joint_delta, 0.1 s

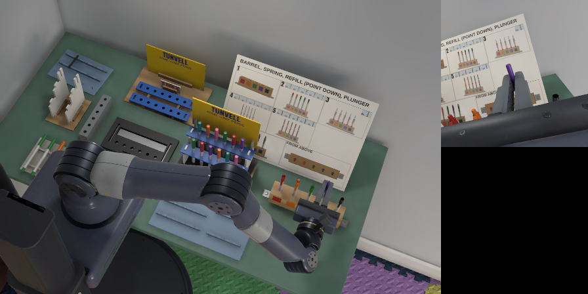R joints 82 78 59 95 85 42, 358 -548 181, 100 2 0, 2 -100 0, 6. Torso joints 572. Base. Camera -488 -543 1689, 48 17 -86, 41 -91 4

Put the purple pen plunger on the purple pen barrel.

R496513480503495507494 B500500500
